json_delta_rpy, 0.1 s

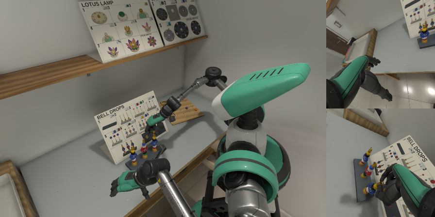R 485 -106 147, 2 3 -100, 92 38 3, 2, tips 18 34 106, 18 58 108, 6 44 67, -10 42 59, -22 40 54. L 415 299 231, -1 0 -100, -100 0 1, 96, tips 15 12 123, 21 -106 124, 4 -106 125, -13 -107 122, -28 -104 102. Base. Camera 180 654 883, 26 -78 -56, -95 -31 0

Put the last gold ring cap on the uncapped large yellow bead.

{"right": {"grip": 0.00}}
